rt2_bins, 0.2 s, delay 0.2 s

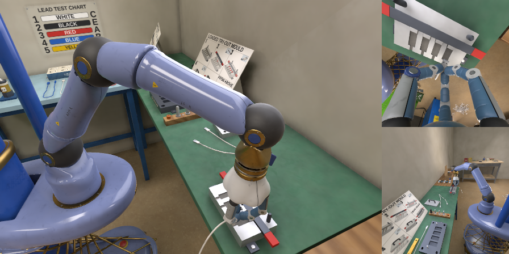R 513 -245 75, -4 7 -100, 16 -98 -7, 3, tips 0 -13 143, 5 4 141, -8 4 142. Base. Camera 387 -556 532, 7 83 -55, 99 -11 -4

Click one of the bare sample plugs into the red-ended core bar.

0 130 129 124 128 129 128 255 128 128 128 128 128 128 128 128 128 128 128 128
